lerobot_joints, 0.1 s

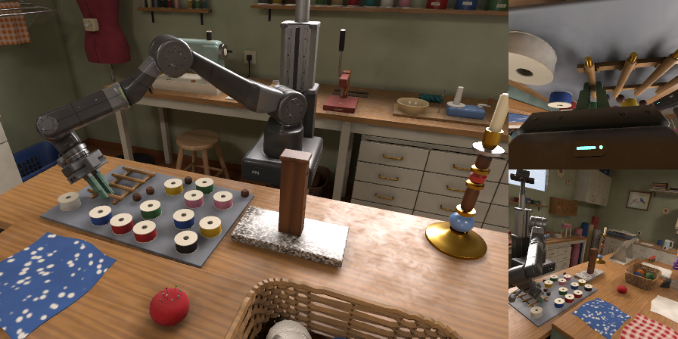R joints 44 69 37 26 97 -132, 538 -409 27, 4 58 -82, -100 8 0, 10. Torso joints 406. Base. Camera 1212 255 570, -84 -27 -48, -31 95 0
{"j1.pos": 44.2, "j2.pos": 69.1, "j3.pos": 36.9, "j4.pos": 26.5, "j5.pos": 97.4, "j6.pos": -132.0, "grip.pos": 9, "t1.pos": 406.3, "forward.pos": 0.0, "left.pos": 0.0, "turn_left.pos": 0.0}

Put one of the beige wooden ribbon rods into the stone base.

{"j1.pos": 44.2, "j2.pos": 67.9, "j3.pos": 37.0, "j4.pos": 26.5, "j5.pos": 98.4, "j6.pos": -131.5, "grip.pos": 0, "t1.pos": 406.3, "forward.pos": 0.0, "left.pos": 0.0, "turn_left.pos": 0.0}
